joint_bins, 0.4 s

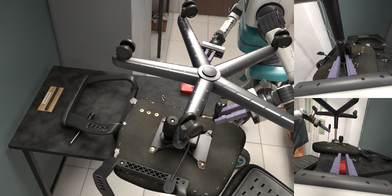R joints 15 23 -73 106 -34 3 -126, 293 187 847, 26 97 0, 97 -26 0, 18. L joints -40 18 88 117 88 -66 -36, 222 657 975, 87 29 -40, 31 -95 -1, 21. Torso joints 333. Base. Camera 338 1448 1845, 13 -69 -72, -98 -21 2

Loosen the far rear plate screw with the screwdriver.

128 128 128 128 128 128 128 36 133 178 131 42 158 109 72 0 128 128 128 128
